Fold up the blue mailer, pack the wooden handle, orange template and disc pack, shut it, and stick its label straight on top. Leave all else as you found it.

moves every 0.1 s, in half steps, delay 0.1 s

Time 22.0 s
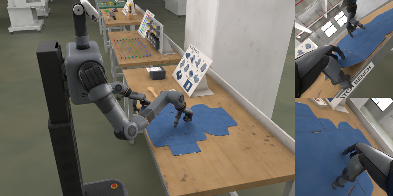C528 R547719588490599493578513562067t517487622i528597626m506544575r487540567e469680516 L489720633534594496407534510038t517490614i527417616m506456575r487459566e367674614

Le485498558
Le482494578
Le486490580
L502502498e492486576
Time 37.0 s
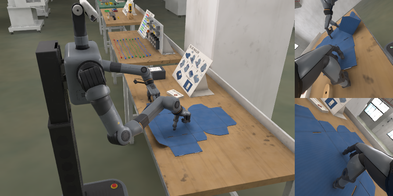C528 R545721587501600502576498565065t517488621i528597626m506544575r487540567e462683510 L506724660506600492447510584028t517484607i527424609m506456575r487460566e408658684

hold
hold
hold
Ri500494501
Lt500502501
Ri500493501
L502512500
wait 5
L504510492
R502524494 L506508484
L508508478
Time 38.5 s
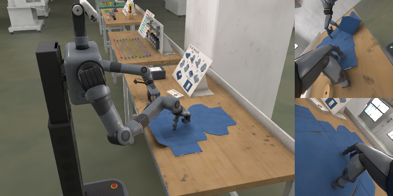C528 R545721587501600502576498565064t517489622i528596626m506544575r487540567e462683510 L506724660506600492447509584029t517485608i527424609m506456575r487460566e408658684

L510506478
Lt500500501
L506506492
L504500492492500496500
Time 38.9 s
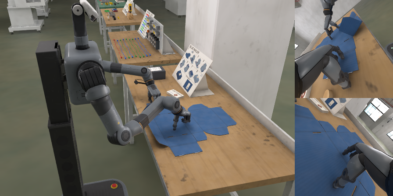C528 R545721587501600502576498565065t517489622i528596626m506544575r487540567e462683510 L507724657506600492447509584030t517487608i527424609m506456575r487460566e409659684

L504494494488500494500t500498500
L504486494486500494500
L504480494486500492500t501497499
L506474490488500494500t501496498
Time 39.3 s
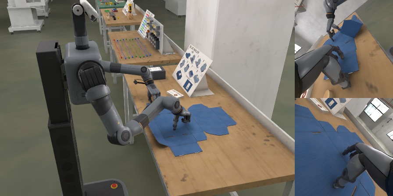C528 R545721587502600502576498565065t517488622i528596626m506544575r487540567e462683510 L507722657509599486448517584031t517487609i527424609m506456575r487460566e407659684

L506470486492500496500
L508468480498500500500t501495498
L511468474502500504500
Rt499504500 L513468470508500506500
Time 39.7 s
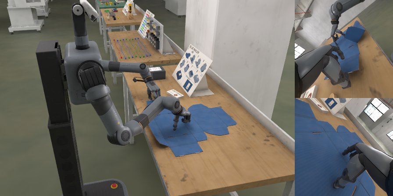C528 R545721587502600502576498565064t516489622i528595626m506544575r487540567e462683510 L507716655512597481449522583030t517486608i527424609m506456575r487460566e406659684

L513472466510500506500
L515474458510498508500t500496498
R500524494t500504501 L515478454510498508500t500496499
L515482452506500504500
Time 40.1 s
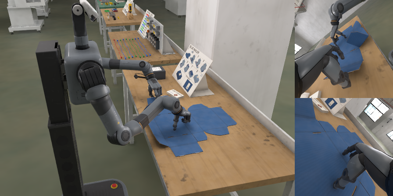C528 R545721587502600501576498566065t516489621i528595626m506544575r487540567e462683510 L509709650508599489447514584029t517485608i527424609m506456575r487460566e408656686

L513488456
Rt501504501 L511496472
hold
hold
